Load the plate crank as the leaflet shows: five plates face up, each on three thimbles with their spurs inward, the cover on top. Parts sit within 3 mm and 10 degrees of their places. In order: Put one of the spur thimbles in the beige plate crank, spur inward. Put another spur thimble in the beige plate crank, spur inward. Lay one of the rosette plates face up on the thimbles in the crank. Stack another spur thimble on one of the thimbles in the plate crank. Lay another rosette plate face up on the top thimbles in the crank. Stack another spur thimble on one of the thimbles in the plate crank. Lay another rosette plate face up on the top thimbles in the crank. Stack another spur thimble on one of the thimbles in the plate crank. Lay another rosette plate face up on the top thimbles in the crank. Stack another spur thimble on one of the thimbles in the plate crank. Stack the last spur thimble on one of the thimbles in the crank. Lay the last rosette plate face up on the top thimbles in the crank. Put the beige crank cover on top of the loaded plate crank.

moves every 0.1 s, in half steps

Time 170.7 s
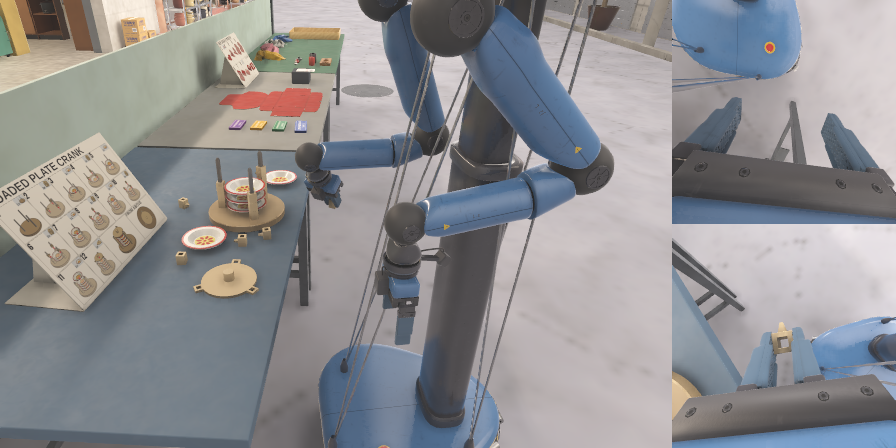C531 R499660550528582550587500450022e562600532 L529660417500600500512500401094e607578431

B529548464
B527544467
B525540469
B522536472
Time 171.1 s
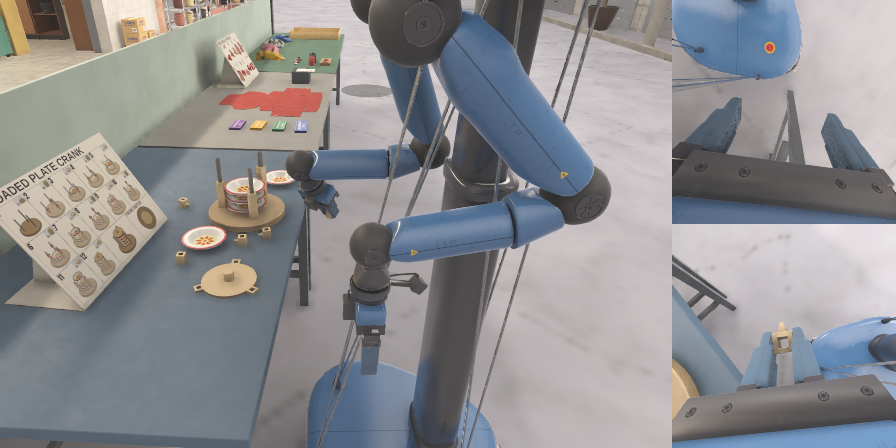C531 R497660535533582547581500442022e558600510 L514660399500600500502500400094e592578405

B519532476
B516528479
B513523482
B510518486
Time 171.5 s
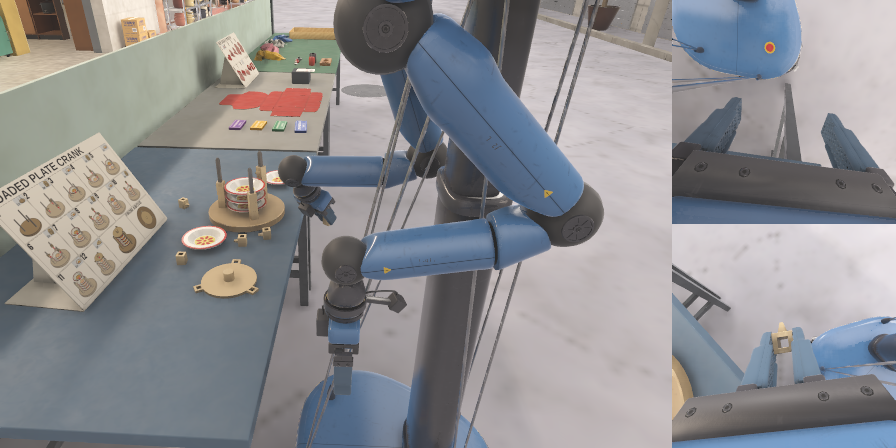C531 R496660526536582545577500437022e554600496 L504660390500600500496500400094e581578389

B508513491
B505508495
hold
hold
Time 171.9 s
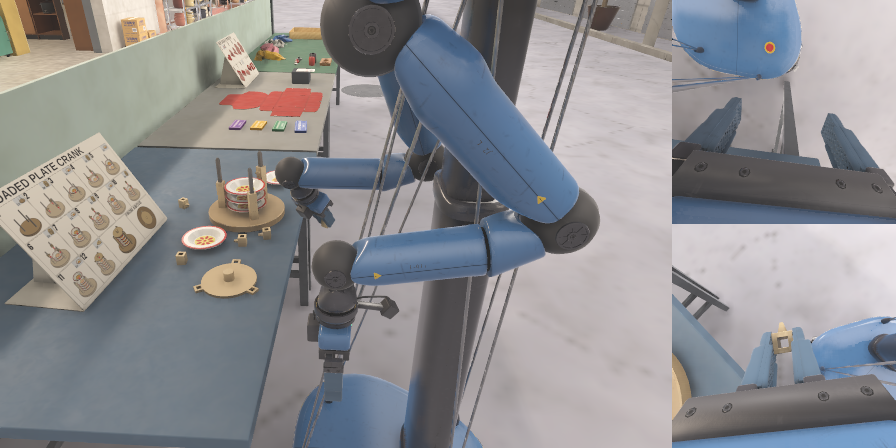C531 R495660524537582544577500436022e552600492 L501660387500600500495500400094e578578384

hold
hold
hold
hold
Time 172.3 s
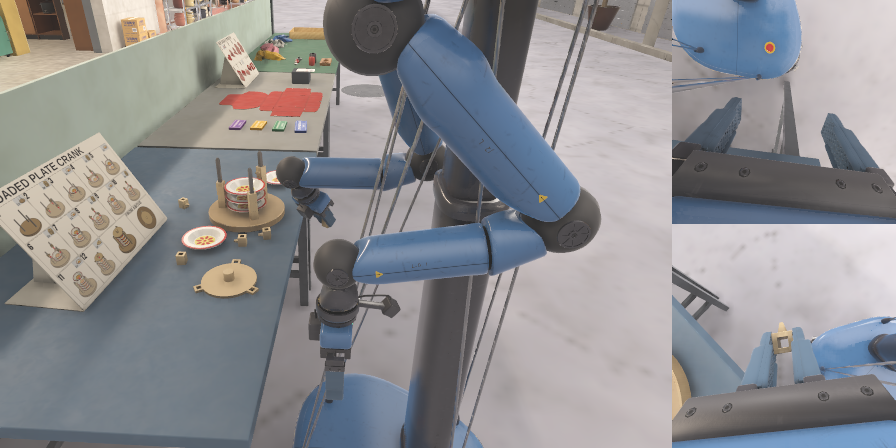C531 R495660524537582544577500436022e553600492 L501659388500600500495500400094e578578384

hold
hold
R499498502500498500500
R489484504499492502500
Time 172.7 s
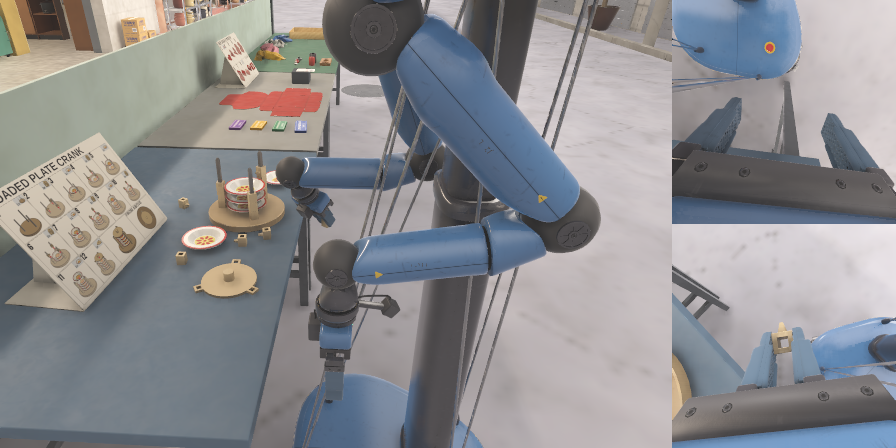C531 R495659524536582544578500437022e553600492 L501659388500600500495500400094e578578384

R475466508496482502500
R455442517495468503500
R437420523493456505500
R426406524495450503500
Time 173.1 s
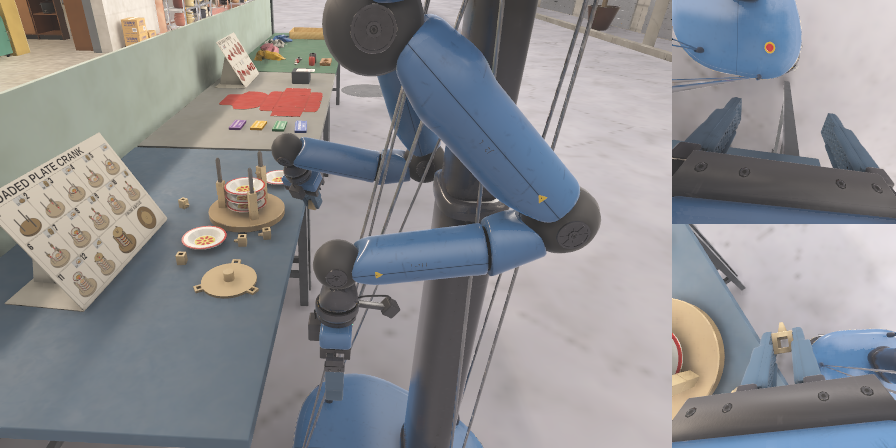C531 R484645528521585548591500460022e551601491 L501659388500600500495500400094e578578384

R420400527499448502500
R416398526503448503500
R413400527506448502500
R406406529507444501500
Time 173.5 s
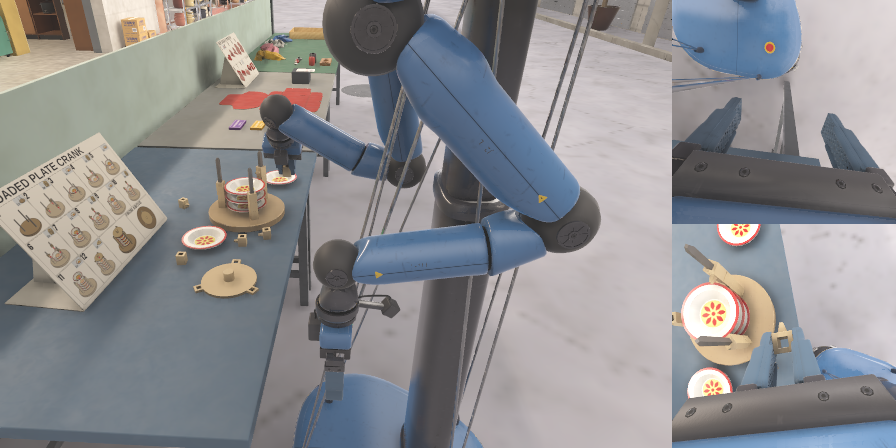C531 R465623534499584554600502499022e540605492 L501659388500600500495500400094e578578384

R399418528507442501500
R393448526506442499500
R396480525506444499500
R428510518506460499500
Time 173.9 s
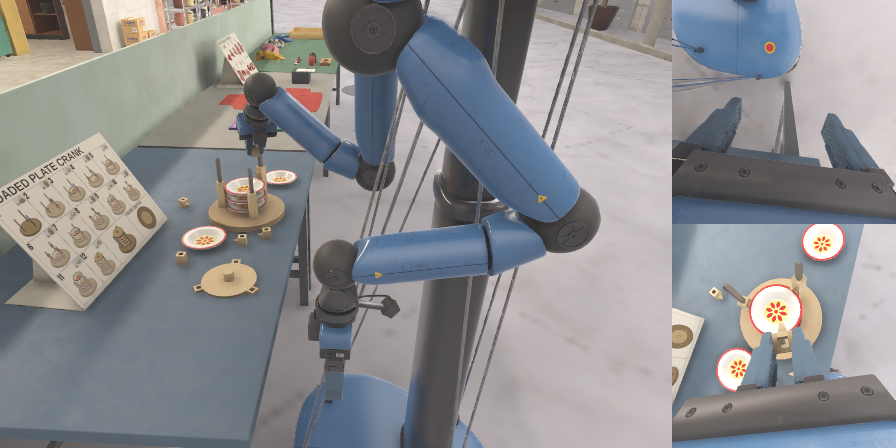C531 R443614539478582552592500539022e523608493 L501659388500600500495500400094e578578384

R465528507503480500500
R490522500
hold
R501502498
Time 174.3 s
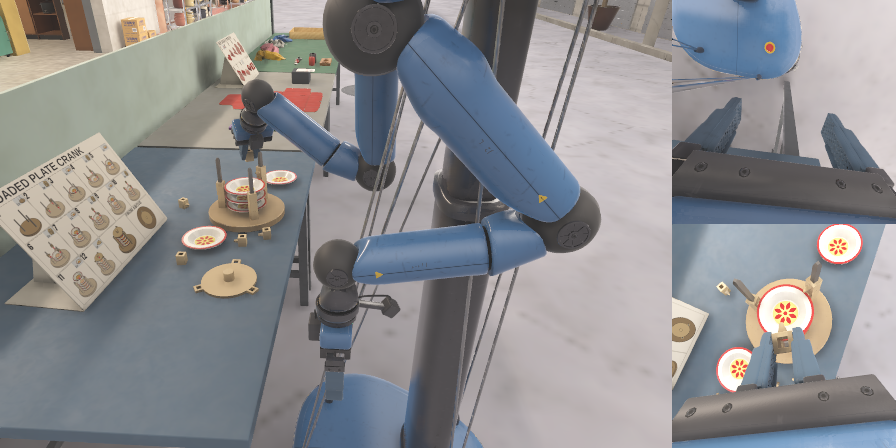C531 R440618540475582552590500544022e523608493 L501659388500600500495500400094e578578384

hold
R500504500
R500514500500498500500
R500526500
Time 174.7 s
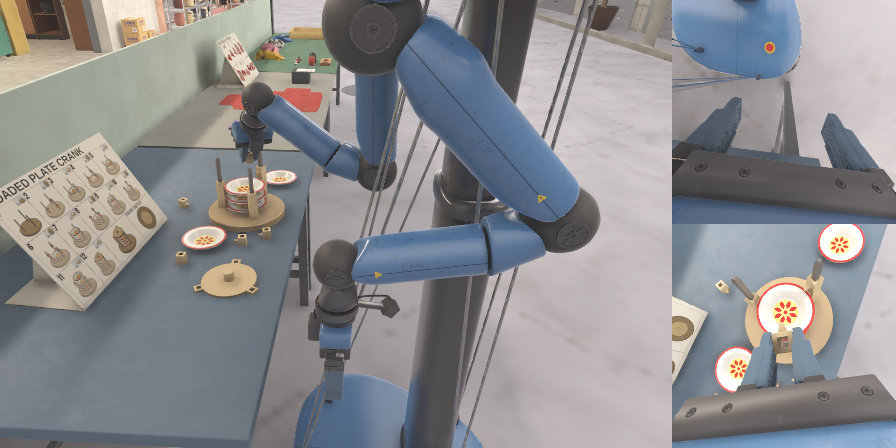C531 R440620540475582551590500545022e524608493 L501659388500600500495500400094e578578384

R500528500
R500526500
R500528500
R500532500
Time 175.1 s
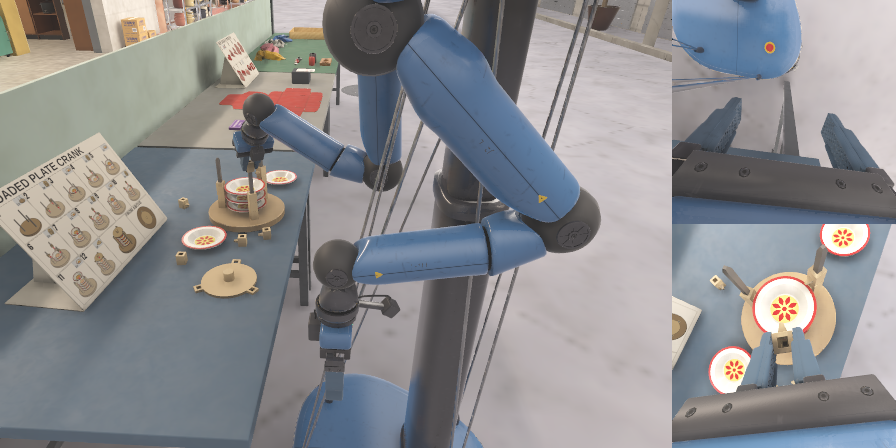C531 R440626540475582551590500545022e527607492 L501659388500600500495500400094e578578384

R500546500
R500560500
R500558500
R500546500
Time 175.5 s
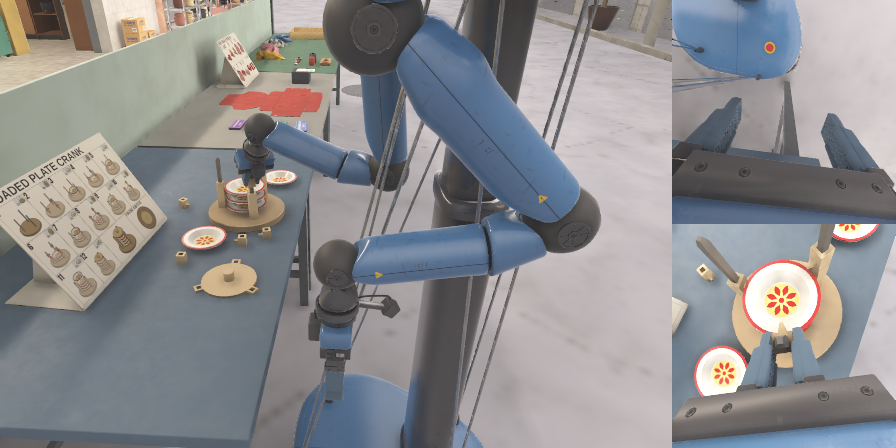C531 R440637540475582552590500545022e531607491 L501659388500600500495500400094e578578384

R500534500
R500522500500500500514
R500510500500500500509
hold
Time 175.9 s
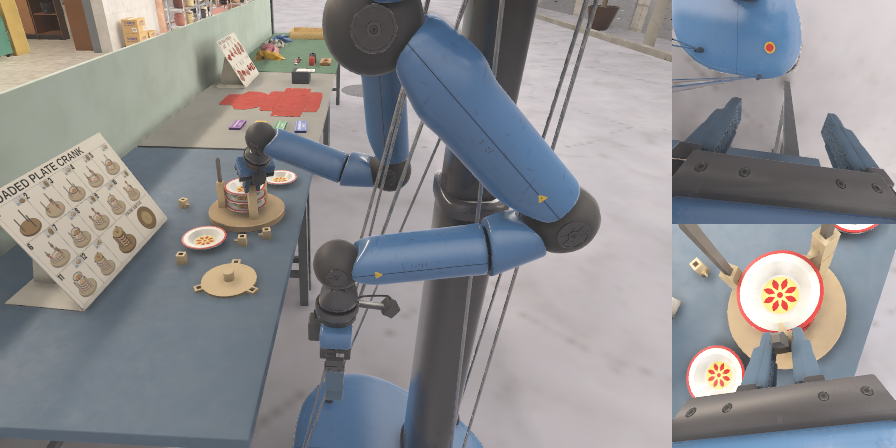C531 R440642540475582552590500544022e532606491 L501659388500600500495500400094e578578384

hold
hold
hold
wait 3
R504484493
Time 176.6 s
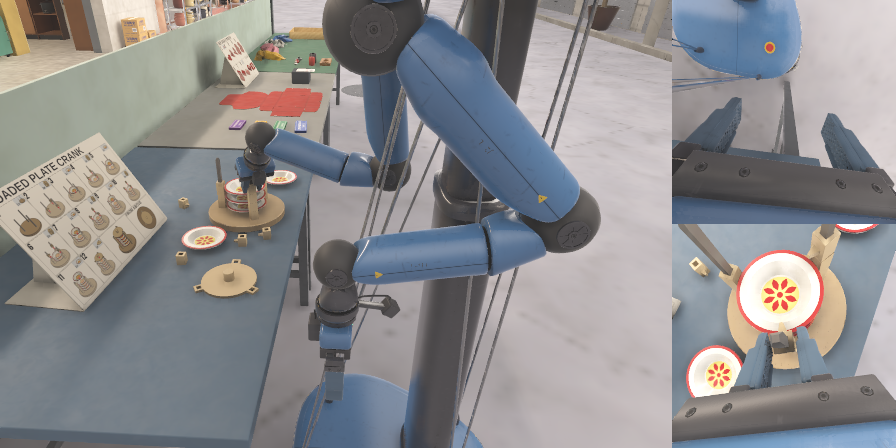C531 R440642540475582551590500545031e532606491 L501659388500600500495500400094e578578384

R510464482
R513438469499500502500
R507422457494502501504
R478440430474508500500
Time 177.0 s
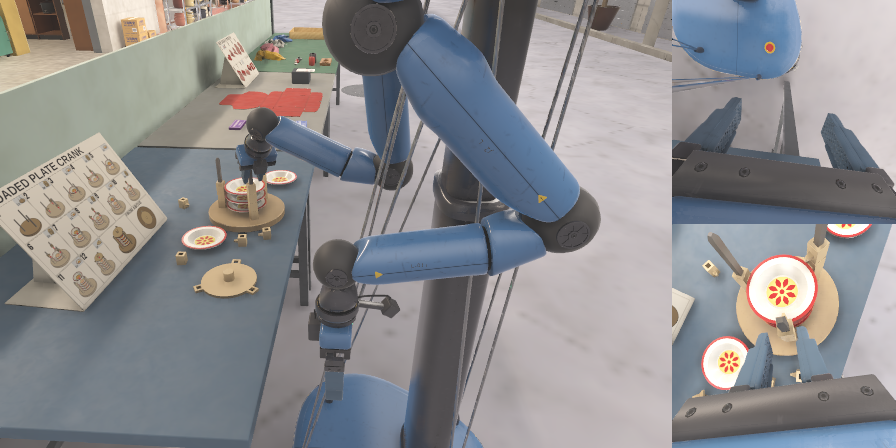C531 R442630533474583550590501544031e532606492 L501659388500600500495500400094e578578384

R443474406454514499500
R418510401444518495500
R410538405442518491500
R411556413445518488500
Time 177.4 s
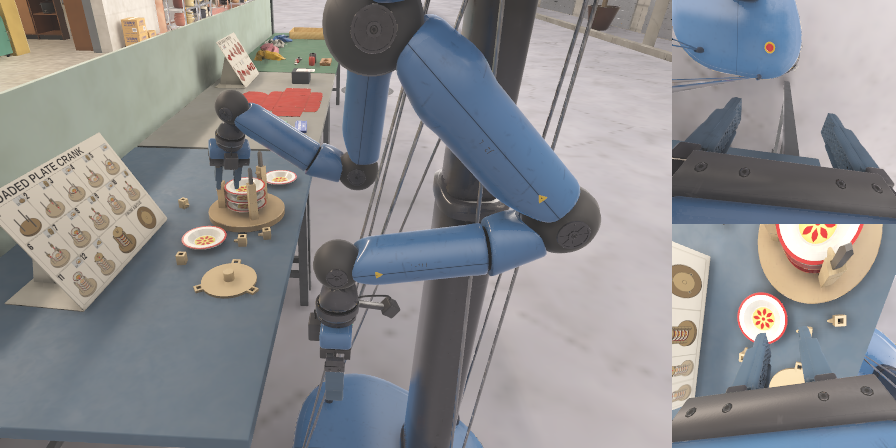C531 R427631513482596519595512530035e510608495 L501659388500600500495500400094e578578384

R416564420446518487500
R419570425445520485500
R424576429443522481500
R433580437447522482500
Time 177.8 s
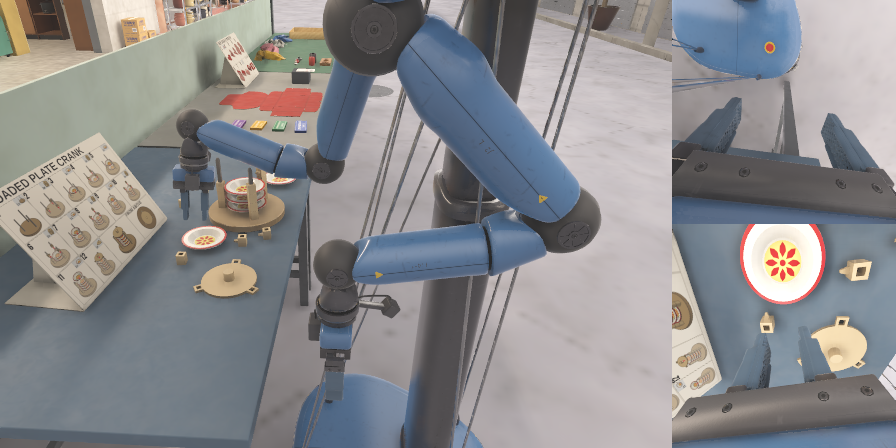C531 R410646496494598481599508511035e491604498 L501659388500600500495500400094e578578384

R445578447454520483500
R467564468471514489500
R485546487485508496500
R495524496
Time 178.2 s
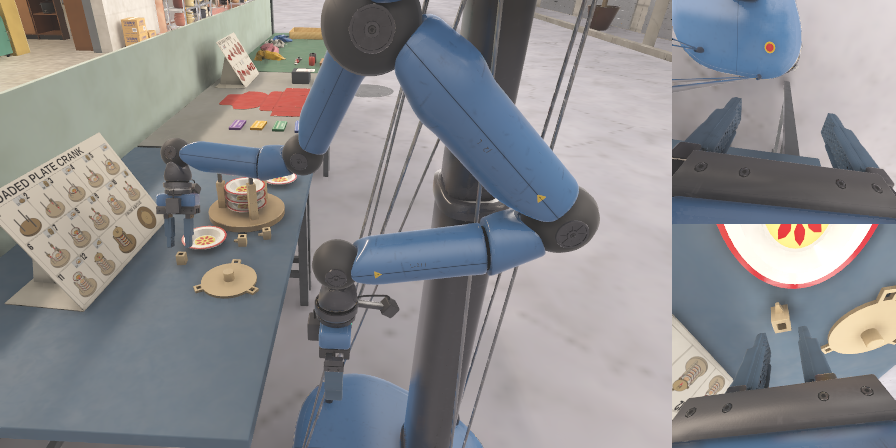C531 R402661489500592460600499500035e481601500 L501659388500600500495500400094e578578384

R498506499
hold
hold
R500514500500498500500
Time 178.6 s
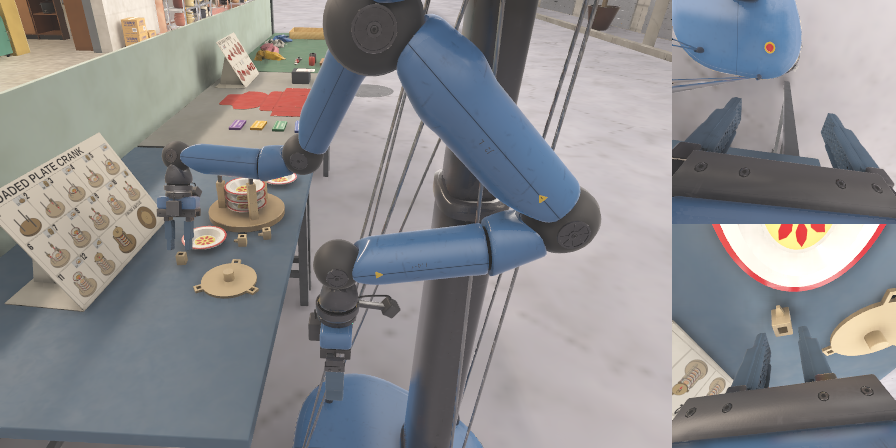C531 R402662488500591459600500499035e481601500 L501659388500600500495500400094e578578384

R501528498500496500500
R500530497
R500526500
R500520500
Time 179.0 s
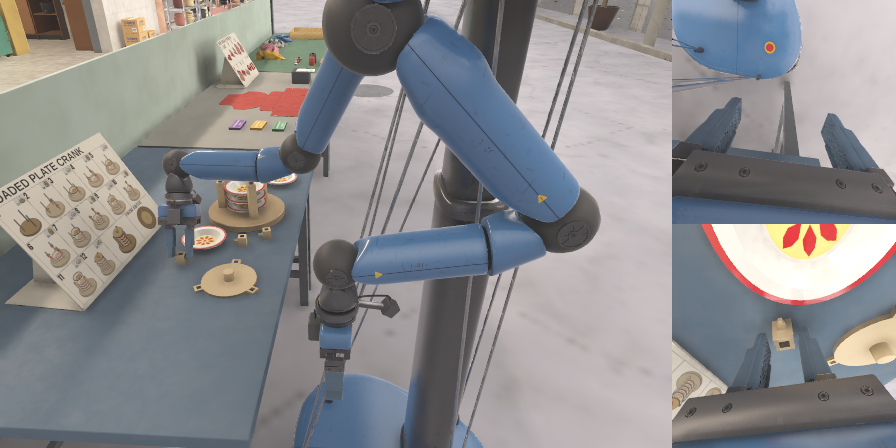C531 R402668488501591459600500501035e479600500 L501659388500600500495500400094e578578384

R500512500
hold
hold
R500500500500500500481
hold
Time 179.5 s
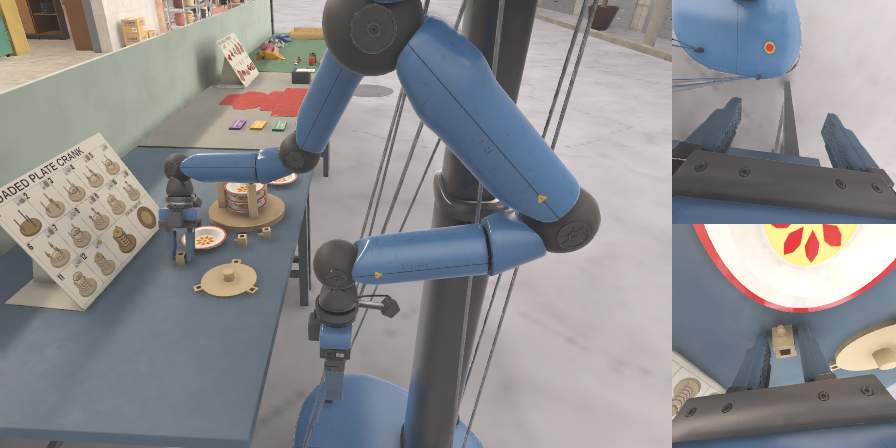C531 R402669488500591459600500501035e479600500 L501659388500600500495500400094e578578384

hold
hold
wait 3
R502500501500500500493
R500500500500500500504
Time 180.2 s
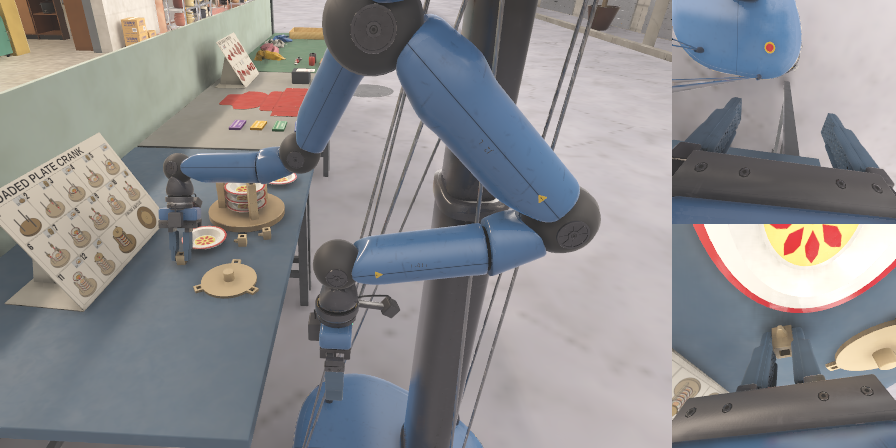C531 R402669488500591459600500501022e479600500 L501659388500600500495500400094e578578384

hold
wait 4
R500482500
R502460501
R502434507503506500500
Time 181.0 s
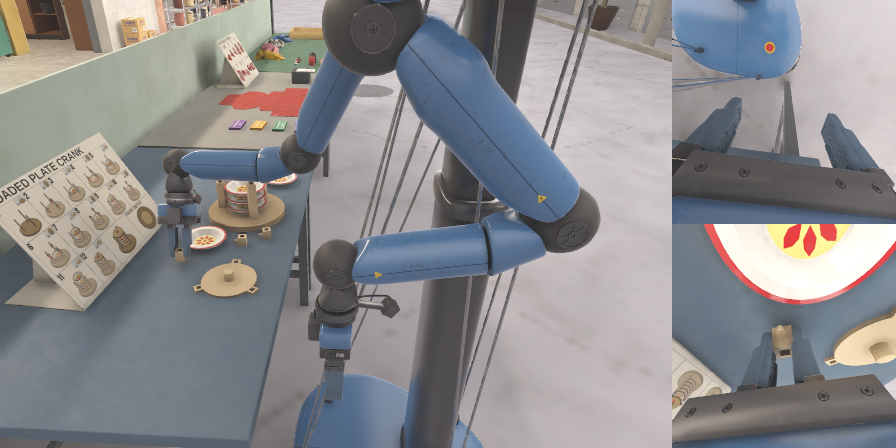C531 R402665488500591459600500501022e480600500 L501659388500600500495500400094e578578384

R502412517504516498500
R503402544507538498500
R505404569511558496500
R508408584513568497500
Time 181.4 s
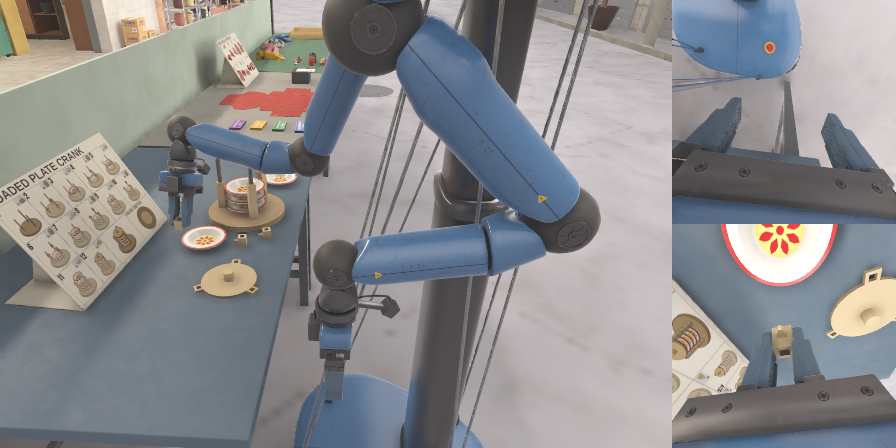C531 R402645497491594466597500474022e485602501 L501659388500600500495500400094e578578384

R507412592510570500500
R509416596507570504500
R512418598505568507500
R514422602502566510500
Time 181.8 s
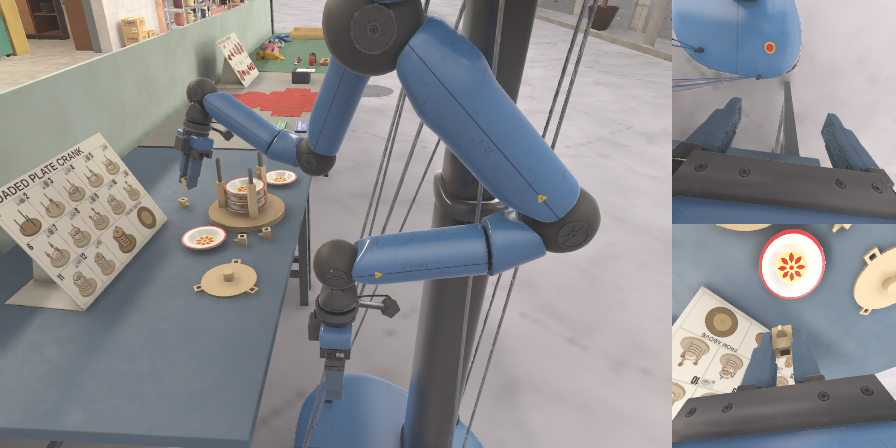C531 R405626517474595481571505430022e489603505 L501659388500600500495500400094e578578384

R517428605501566511500
R522440612497570510500
R525458617491572508500
R527484611491568505500
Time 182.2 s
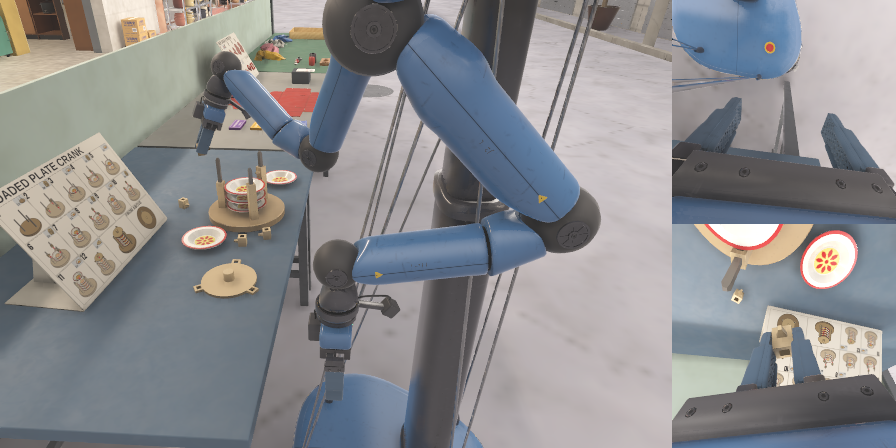C531 R409613541461592495526506404022e490603510 L501659388500600500495500400094e578578384

R526508597490560502500
R519526565492542501500
R510532532497520500500
R504522508
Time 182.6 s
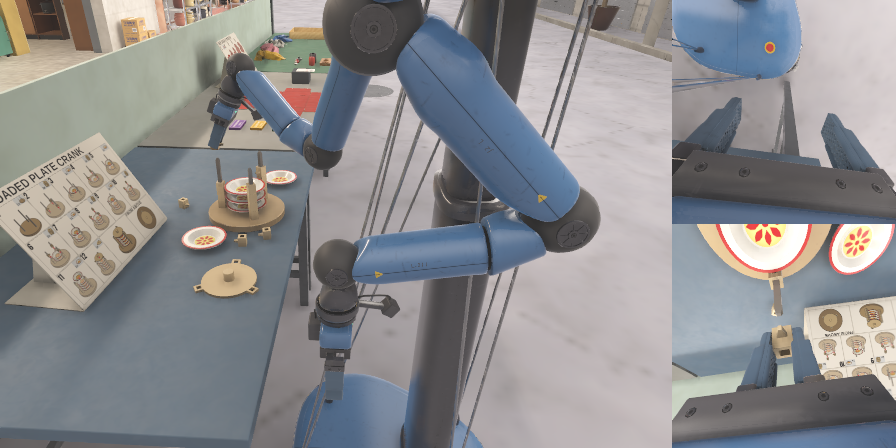C531 R413618556459591502494500400022e493603513 L501659388500600500495500400094e578578384

R500506500500502500500
hold
hold
R502514501
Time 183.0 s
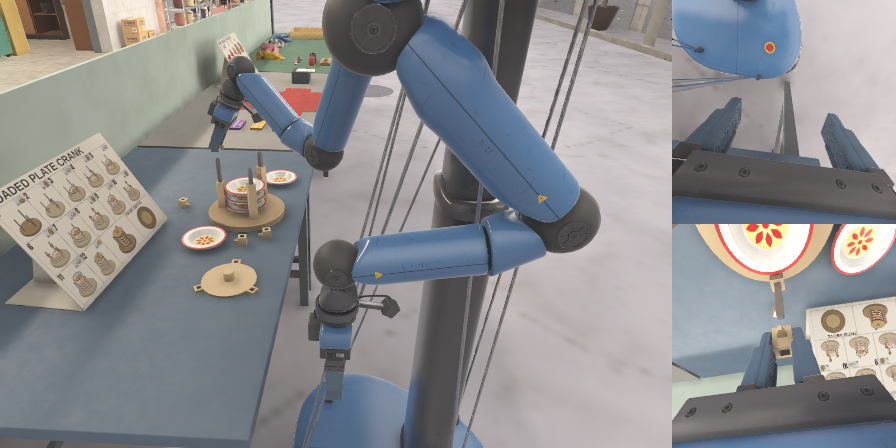C531 R413618556459591503493500400022e493603512 L501659388500600500495500400094e578578384

R502528501
R502530501
R500526500
R500526500
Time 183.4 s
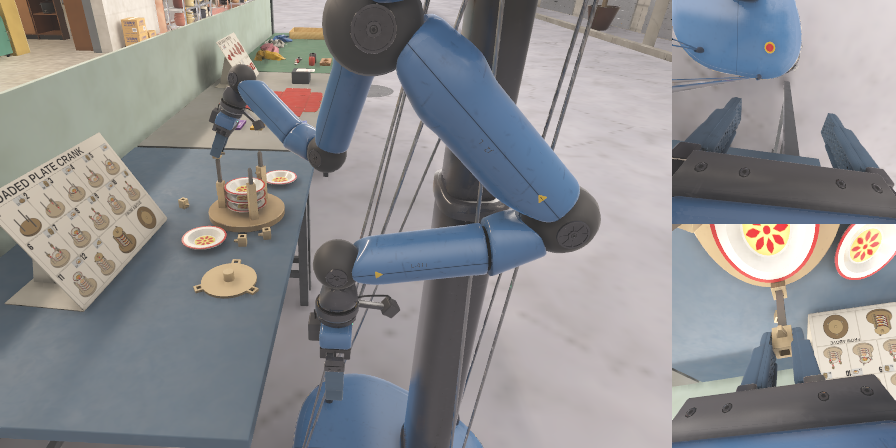C531 R414625557459591503493500400022e495604511 L501659388500600500495500400094e578578384

R500532500
R500546500
R500560500
R500558500
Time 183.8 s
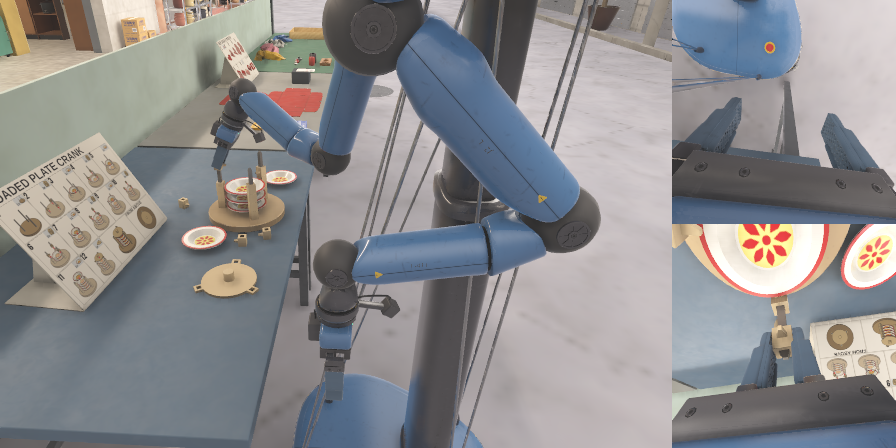C531 R413633557460591502493500400022e498605509 L501659388500600500495500400094e578578384

R501546498
R500532500
R500522500501500498514
R501510498501500498509
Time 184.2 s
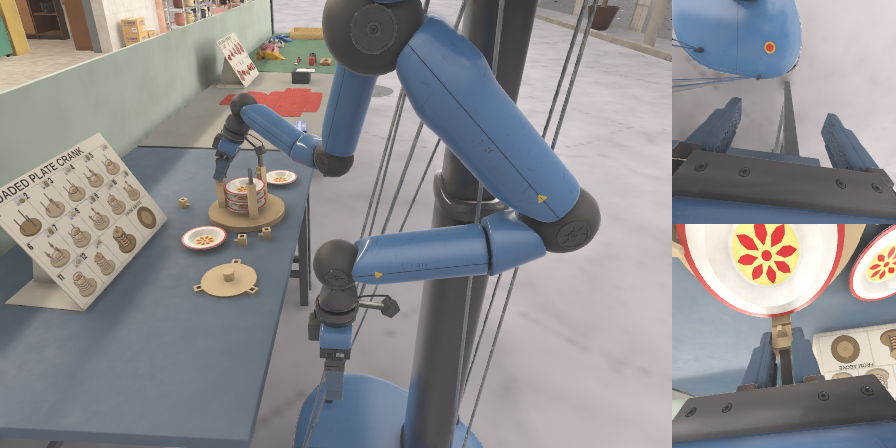C531 R414643557460592503493500400022e499606508 L501659388500600500495500400094e578578384

R500502500
hold
hold
hold
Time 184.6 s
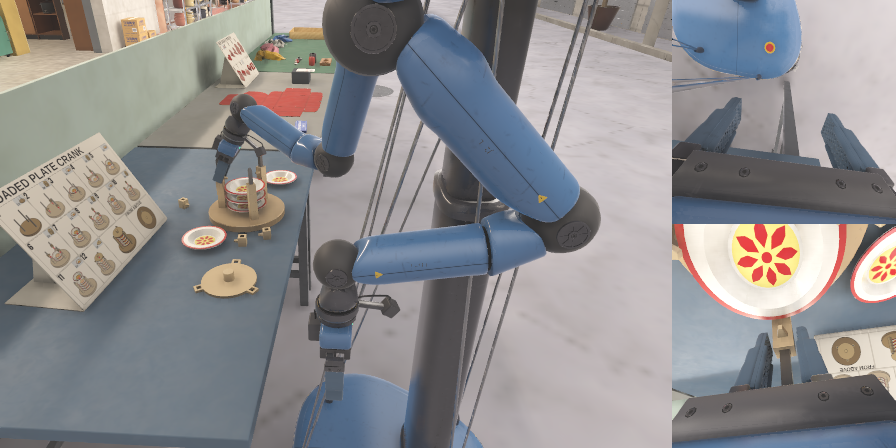C531 R414643557460592503493500400031e499606507 L501659388500600500495500400094e578578384

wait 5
R501498498
hold
hold
hold
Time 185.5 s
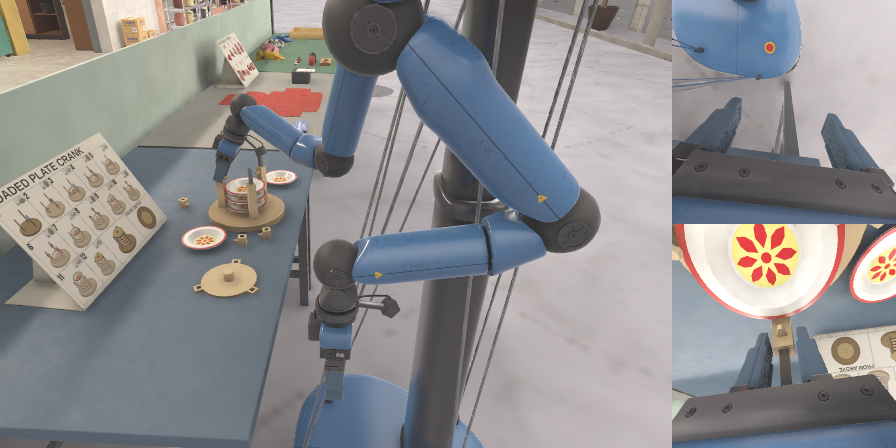C531 R414643557460592503493501400031e499606507 L501659388500600500495500400094e578578384

R500484500
R500462500
R500434500
R503410503499502502500
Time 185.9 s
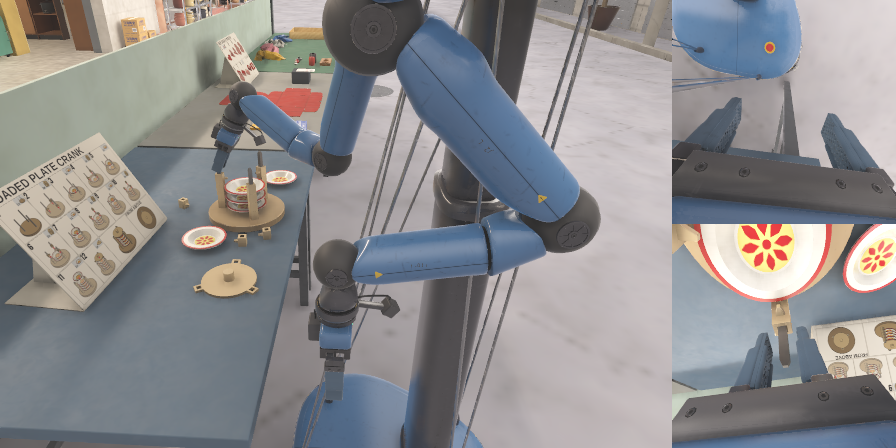C531 R414632557460591503493501400031e498605509 L501659388500600500495500400094e578578384

R514402514498514506500
R531408528495530512540
R551434545491548521540
R565466556487560528540
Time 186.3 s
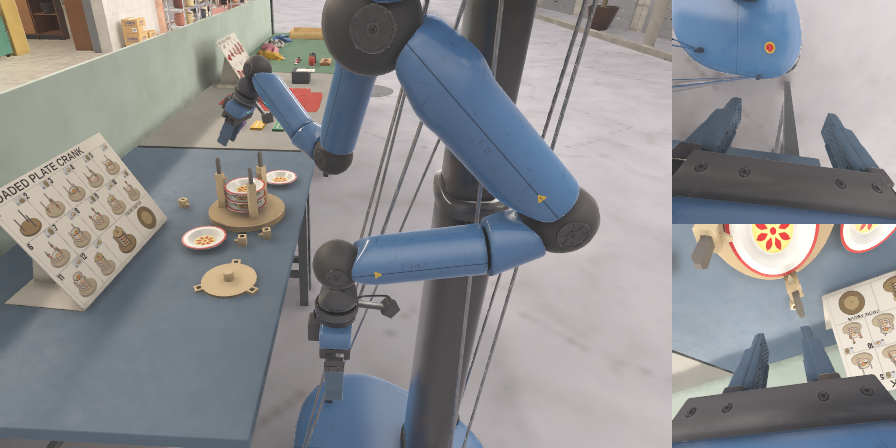C531 R420616562453588509472495404039e499605510 L501659388500600500495500400094e578578384

R574494561483564533540
R575512563481564536530
R577530564477562538500
R577542564475558539500
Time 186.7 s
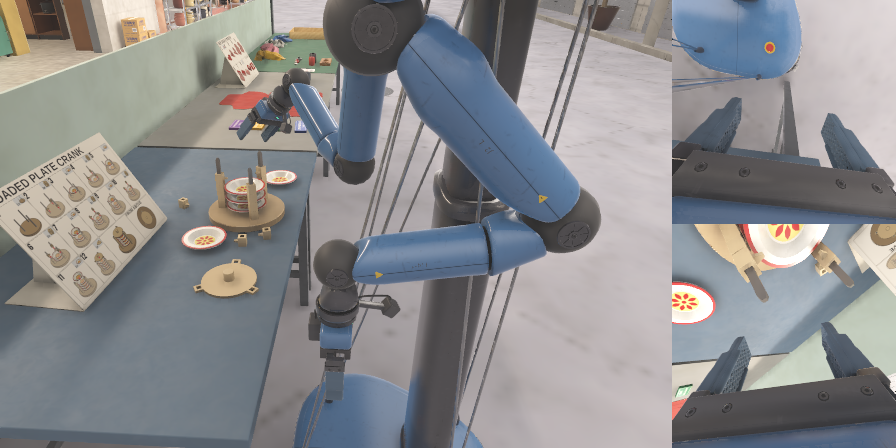C531 R439619578437574524433465434083e511608502 L501659388500600500495500400094e578578384

R578554562474556541500
R575562563473556542500
R568564562470552543500
R562564560469550544500
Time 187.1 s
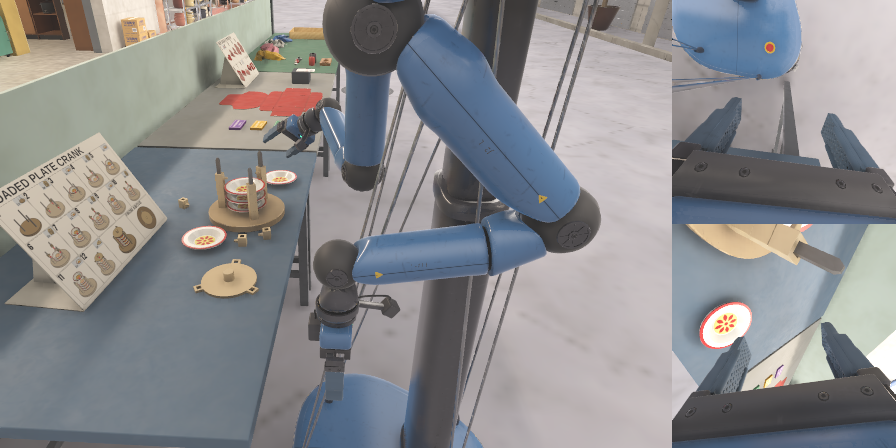C531 R454632592428558537432432474083e516608493 L501659388500600500495500400094e578578384

R554566558469548547500
R545570555468546548500
R535570555469540547500
R523568550473532542500
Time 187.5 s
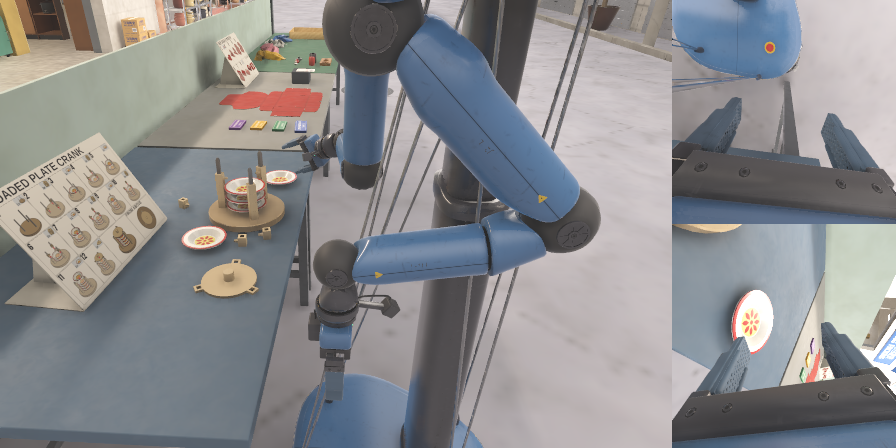C531 R464647604423542549459410512083e516608496 L501659388500600500495500400094e578578384

R508556538483520527500
R495540525490510512500
R494520511
hold
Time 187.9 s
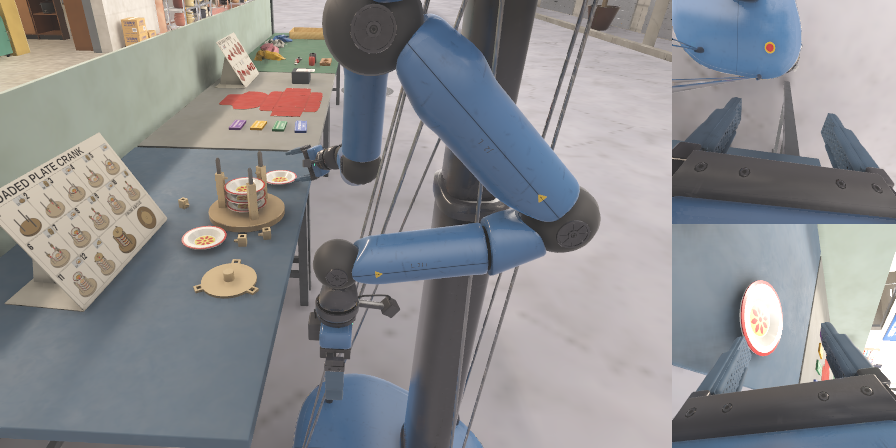C531 R463654608423538551469407521083e515608502 L501659388500600500495500400094e578578384

R498500499
hold
R499502502
R495516503
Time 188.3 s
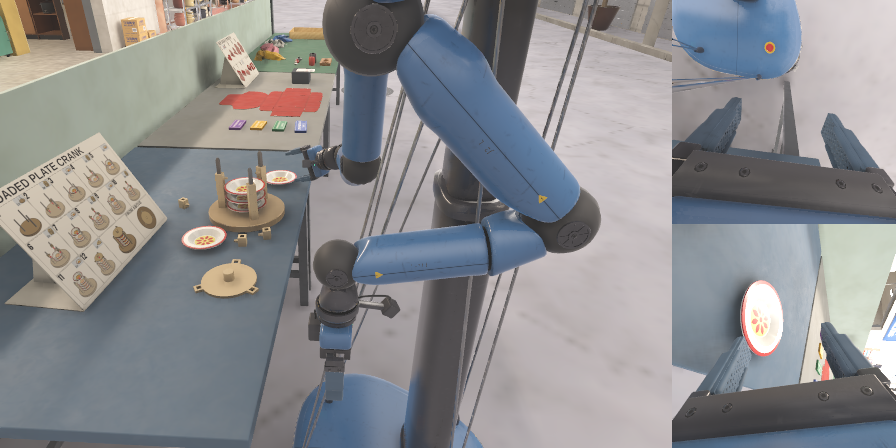C531 R463655608423538552468408521083e515608502 L501659388500600500495500400094e578578384

R489530504502500501500
R488528505
R489518507
R487506510
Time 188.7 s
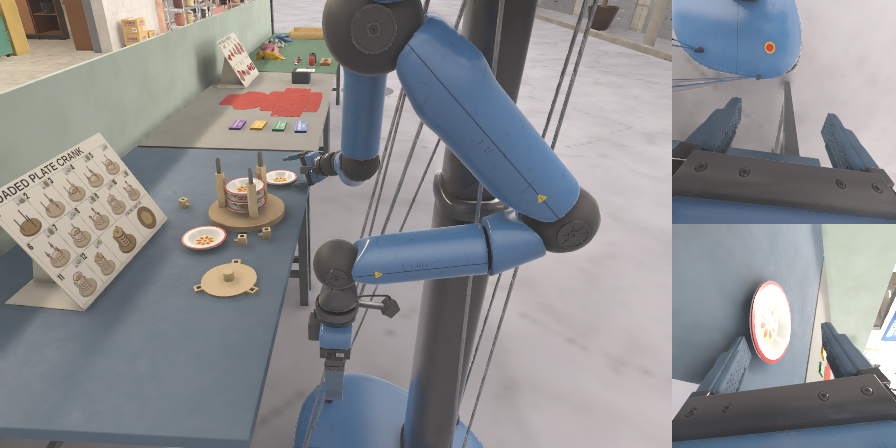C531 R460660610423537552469407520083e515607506 L501659388500600500495500400094e578578384

R485500511
R485500508
R486500507
R492500506
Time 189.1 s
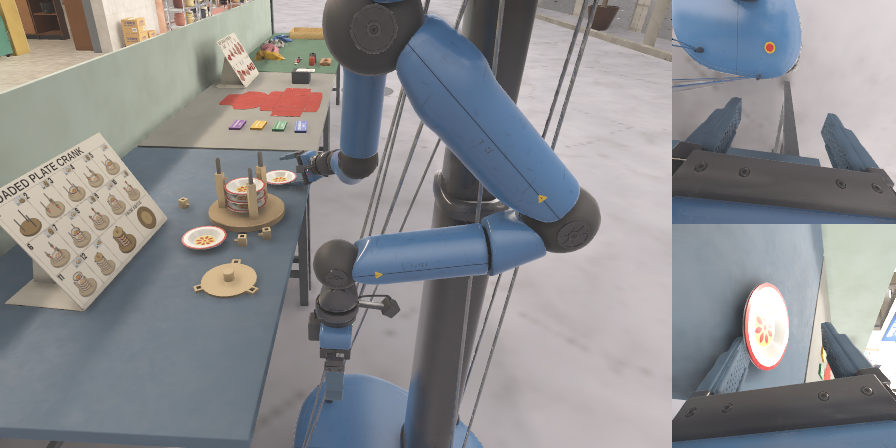C531 R457660612423537552469407520083e514607508 L501659388500600500495500400094e578578384

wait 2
R500500500500500500460
R500500500500500500460
R500500500500500500460
hold
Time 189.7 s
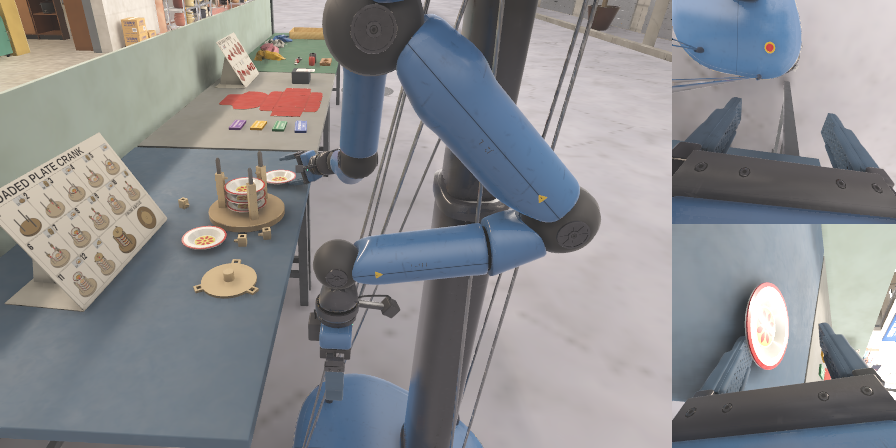C531 R457660612423537552469407521071e514607509 L501659388500600500495500400094e578578384

R500500500500500500460
R500498500500500500460
R500498500500500500460
R500500500500500500465
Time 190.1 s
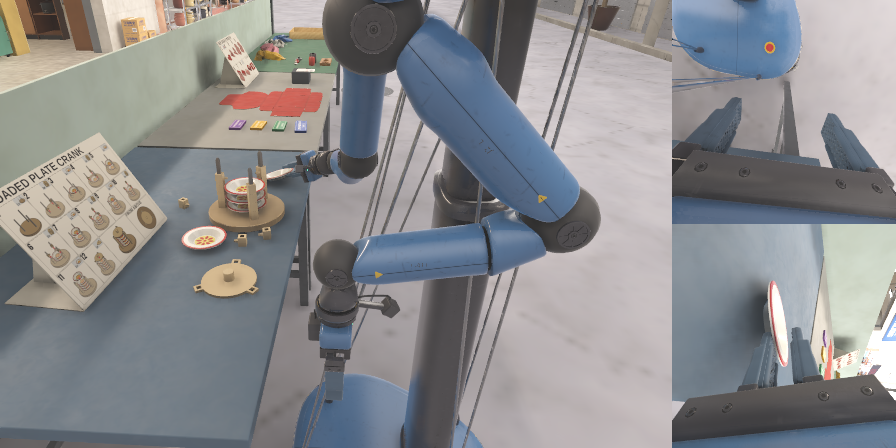C531 R457660612423537552469407521013e514607509 L501659388500600500495500400094e578578384

R500500500
hold
hold
hold
R500482500
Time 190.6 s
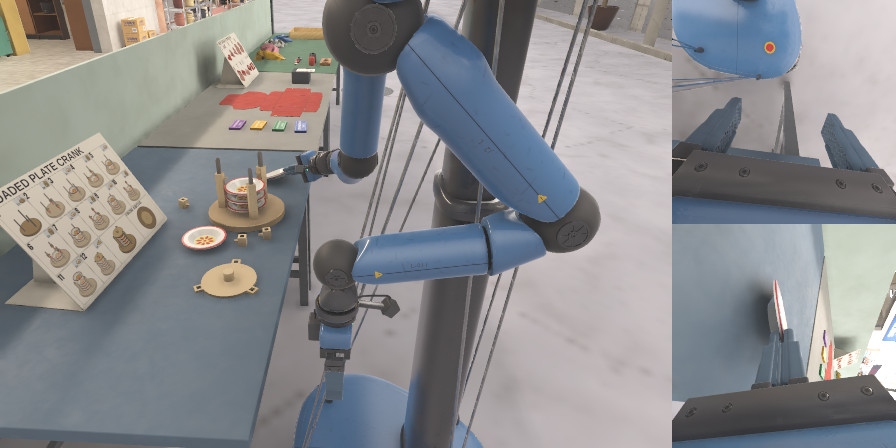C531 R457660612423538552469407521003e514607509 L501659388500600500495500400094e578578384

R501462498
R498438493500496503500
R493416484499490504500
R484402466499478507500
